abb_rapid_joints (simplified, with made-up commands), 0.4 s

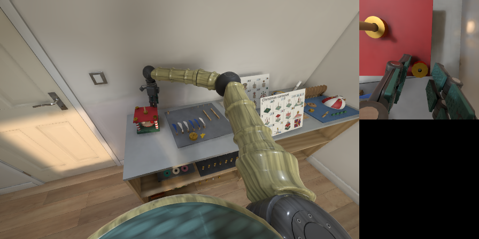R joints 96 27 81 73 98 85 161, 911 -117 965, -1 1 -100, 89 -45 -1, 36. Torso joints 638. Base. Head -21 42. Camera 129 -30 1493, 69 -26 -68, -35 -94 0
MoveAbsJ [96.1,27.5,80.7,72.8,98.0,85.4,161.1], v10, fine, tool0;
g_MoveTo 36.4;
Set_torso [638.2];
Set_base [0.0,0.0,0.0];
Set_head [-20.6,42.5];

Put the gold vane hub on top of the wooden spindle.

MoveAbsJ [96.6,34.4,82.7,83.3,96.5,87.4,136.6], v200, fine, tool0;
g_MoveTo 76.4;
